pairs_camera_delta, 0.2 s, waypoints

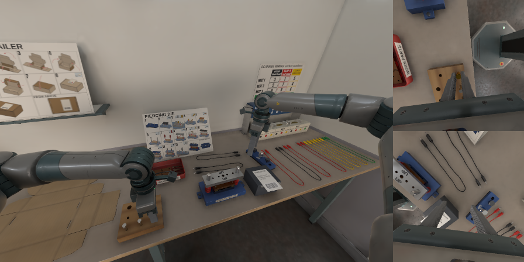R 292 93 686, -1 87 50, 58 -40 71, 76. L -157 311 483, 0 87 50, 29 48 -83, 15. Base. Camera 1377, 0 -86 -50

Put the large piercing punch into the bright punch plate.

R: position x=+54 y=-8 z=+43 rotation rx=+0.4 ry=+14.1 rz=+7.6 | L: position x=+0 y=+1 z=+0 rotation rx=+0.0 ry=+0.1 rz=-0.1 grip=-15 | base forward=+0 left=+0 turn_left=+0.0
